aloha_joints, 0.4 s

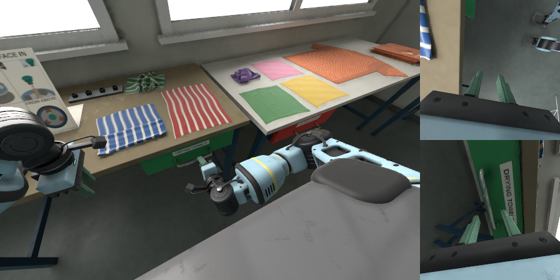R joints 85 36 -102 121 -16 -88 11, 490 -127 717, 89 -1 -46, 46 1 89, 47. L joints 95 38 -57 111 72 -115 -28, 486 209 853, 0 8 -100, -100 1 0, 32. Torso joints 337. Base. Head -25 50. Camera 207 -32 1233, 58 -27 -77, -42 -91 0
[1.658, 0.669, -1.000, 1.929, 1.262, -2.006, -0.490, 0.29, 1.480, 0.628, -1.784, 2.118, -0.286, -1.540, 0.186, 0.43, 0.337, 0.000, 0.000, 0.000, -0.435, 0.874]

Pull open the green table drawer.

[1.657, 0.669, -1.000, 1.929, 1.262, -2.005, -0.490, 0.29, 1.478, 0.623, -1.776, 2.084, -0.287, -1.509, 0.196, 0.39, 0.337, 0.000, 0.000, 0.000, -0.433, 0.875]
